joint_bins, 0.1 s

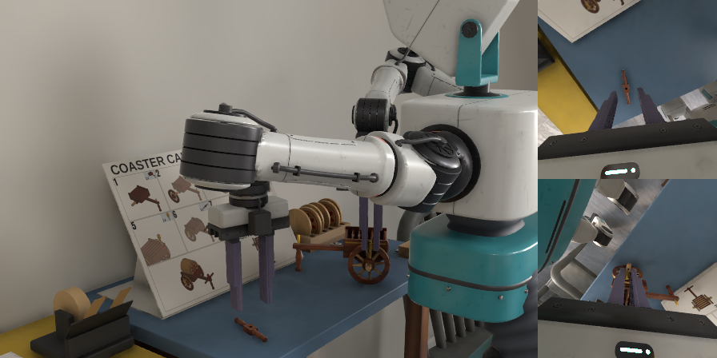R joints 111 6 -96 121 -74 86 -8, 271 -13 96, 8 -15 -98, 87 49 -1, 11. L joints 124 70 -124 133 -83 81 40, 326 281 61, -1 -1 -100, -33 -95 2, 45. Torso joints 282. Camera -361 1077 492, 62 -76 -21, -78 -63 -1

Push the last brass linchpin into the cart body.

128 128 128 128 128 128 128 0 128 128 128 128 127 128 128 90 128
